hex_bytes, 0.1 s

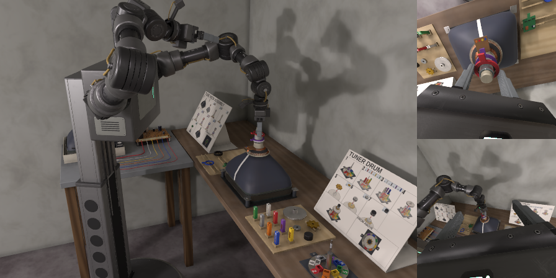R -21 154 1272, 71 29 64, 68 -8 -73, 110. L 226 610 1599, 1 100 2, 14 -2 99, 53. Base. Camera 1650, -1 37 93, 100 1 0

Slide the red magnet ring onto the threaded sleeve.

8008008008008008000008108048097FA7997FF9C2800800800
